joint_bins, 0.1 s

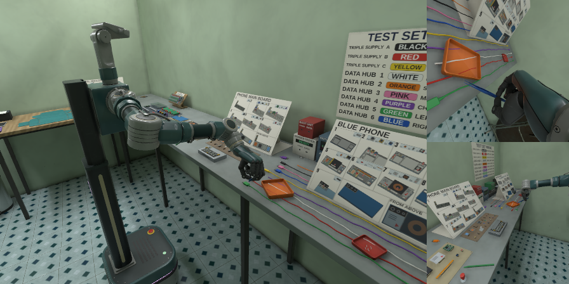R joints 99 101 -113 103 -144 81 -110, 336 -647 81, -27 -26 -93, 45 -88 12, 0, tips 17 38 106, 19 52 108, 6 44 71, -10 41 63, -21 40 57. Torso joints 693. Base. Camera -192 -1189 565, 51 76 -39, 82 -58 -5

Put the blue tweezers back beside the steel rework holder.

126 126 128 138 130 133 143 0 128 128 128 128 128 128 128 128 128 128 128 128 128 128 128 128 128 128 128
